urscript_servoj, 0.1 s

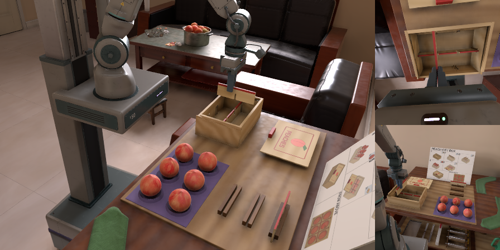R joints -32 19 -17 120 8 43 14, 460 119 917, 0 0 -100, -8 -100 0, 3. Torso joints 473. Camera 718 -858 1401, -33 77 -54, 91 41 4
servoj([-0.5498, 0.3245, -0.3041, 2.0866, 0.1398, 0.7491, 0.2404])
rq_move(249)
set_torso([0.473])

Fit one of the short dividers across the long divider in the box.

servoj([-0.5423, 0.3455, -0.2975, 2.0968, 0.1513, 0.7134, 0.2329])
rq_move(255)
